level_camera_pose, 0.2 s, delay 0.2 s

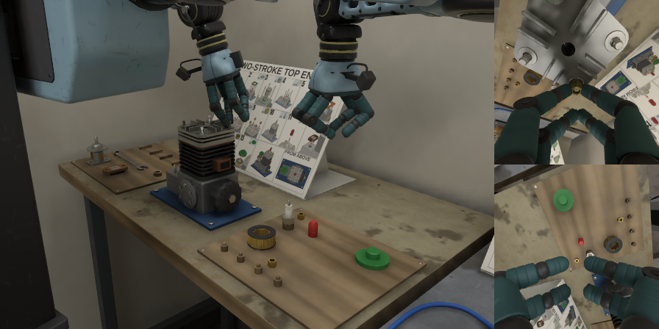R 144 217 722, 0 100 1, -93 0 -38, 14, tips 19 -15 109, 19 15 109, -19 15 109, -19 -15 109. L -24 216 875, 30 95 -8, 26 0 97, 7, tips 18 12 130, 19 -12 131, -19 -4 130, -19 7 131. Base. Camera 412, 0 34 94, 100 0 0
R536554431500600501407500462014t500500500i500500500m500500500r500500500 L494554469530595492526500597007t500500500i500500500m500500500r500500500 B500500500

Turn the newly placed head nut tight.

L493554467521595478572500570000t500487494i500521490m500519489r500481490
